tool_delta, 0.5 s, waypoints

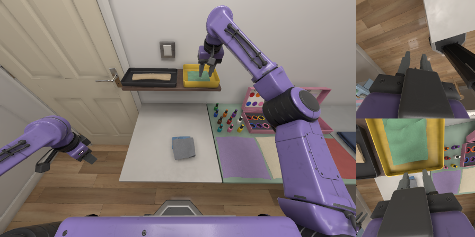R 132 299 538, 0 97 24, 100 0 2, 36. L -380 500 198, -1 100 0, 87 0 -50, 30. Base. Head 0 50. Camera 682, 0 77 64, 100 0 0

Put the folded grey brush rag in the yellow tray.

R391484508500486497512 L500500500 B500500500
